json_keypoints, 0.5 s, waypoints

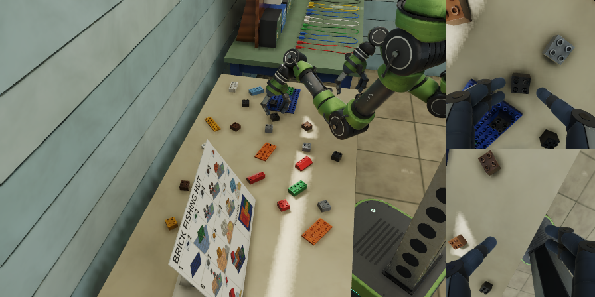R 400 -100 864, 0 0 -100, -49 -87 0, 71, tips 0 -45 145, 12 43 147, -12 44 147. L 584 144 787, 0 0 -100, 41 91 0, 45, tips 0 32 145, 12 -30 146, -12 -30 146. Base. Camera -234 1116 1724, 57 -47 -67, -66 -75 -4
{"right": {"points": [399.7, -100.1, 984.2, 422.2, -60.2, 864.3, 377.3, -139.4, 864.1], "thumb": [0.0, -44.5, 145.4], "index": [11.5, 43.5, 146.6], "middle": [-11.5, 43.8, 146.6]}, "left": {"points": [583.8, 143.5, 906.8, 597.2, 173.3, 786.8, 570.5, 113.8, 786.7], "thumb": [0.0, 32.0, 145.4], "index": [11.5, -30.2, 146.1], "middle": [-11.5, -30.4, 146.2]}, "base": [0.0, 0.0, 0.000]}

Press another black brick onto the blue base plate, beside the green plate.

{"right": {"points": [399.7, -100.1, 984.1, 422.3, -60.0, 864.3, 377.3, -139.5, 864.0], "thumb": [0.0, -44.8, 145.4], "index": [11.5, 43.1, 146.7], "middle": [-11.5, 43.5, 146.7]}, "left": {"points": [584.3, 143.1, 884.7, 597.7, 172.9, 764.8, 571.0, 113.5, 764.7], "thumb": [0.0, 31.4, 144.7], "index": [11.5, -29.6, 146.0], "middle": [-11.5, -30.2, 146.1]}}
